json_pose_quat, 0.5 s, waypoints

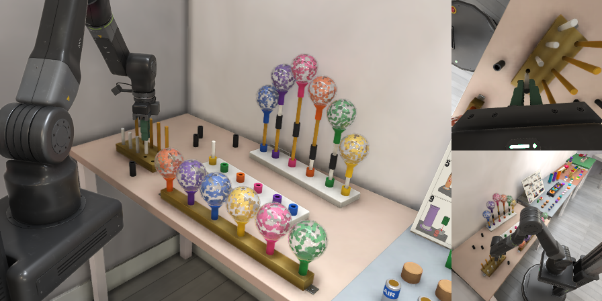R 520 46 106, 0 0 -100, 94 34 0, 10. Base. Camera -518 -669 661, 83 35 -43, 41 -91 4
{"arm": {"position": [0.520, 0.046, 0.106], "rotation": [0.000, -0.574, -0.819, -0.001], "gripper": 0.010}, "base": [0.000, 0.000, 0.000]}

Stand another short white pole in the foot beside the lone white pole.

{"arm": {"position": [0.549, -0.146, 0.140], "rotation": [0.001, -0.574, -0.819, 0.000], "gripper": 0.000}}
